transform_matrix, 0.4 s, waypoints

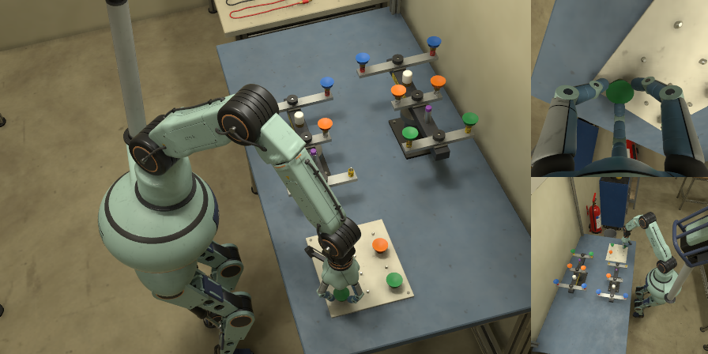R 335 -384 42, 0 -1 -100, 98 17 0, 38, tips 0 -26 147, 24 14 147, -23 14 147. Base. Camera 95 -1209 1597, 7 62 -78, 97 -23 -9
matrix: -0.173 0.985 0.003 0.335 0.985 0.173 -0.009 -0.384 -0.009 0.002 -1.000 0.042; gripper: 0.038; thumb: 0.000 -0.026 0.147; index: 0.024 0.014 0.147; middle: -0.023 0.014 0.147
base: 0.000 0.000 0.000

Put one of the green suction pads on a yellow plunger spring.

matrix: -0.174 0.985 -0.001 0.335 0.985 0.174 0.005 -0.384 0.005 -0.001 -1.000 0.059; gripper: 0.021; thumb: 0.000 -0.015 0.142; index: 0.008 0.004 0.140; middle: -0.007 0.004 0.140
